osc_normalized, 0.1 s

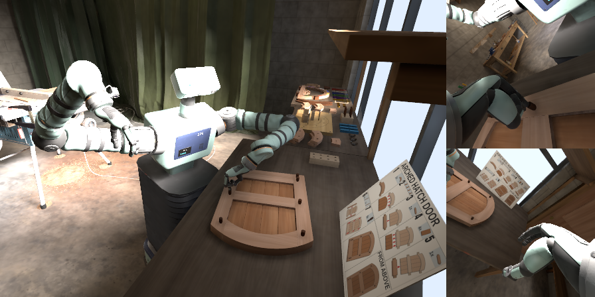R 399 -386 347, 0 0 -100, 96 29 0, 59, tips 12 3 104, 18 75 105, 3 75 105. L 408 -7 59, -4 -13 -99, 37 92 -14, 0, tips 17 -37 67, 15 -39 104, 5 -36 62. Base. Camera 1035 -587 641, -68 59 -43, 65 76 1

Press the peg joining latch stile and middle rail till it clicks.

[0.000, 0.000, 0.000, 0.000, 0.000, 0.000, -0.44, 0.000, 0.000, 0.000, 0.000, 0.000, 0.000, 0.000, 0.000, 0.000, 0.000, -0.003, -0.008, 0.000, 0.000, 0.000, 1.00, 0.000, 0.000, 0.000, 0.001, 0.007, 0.003, 0.000, 0.000, 0.000, 0.000, 0.000, 0.000]
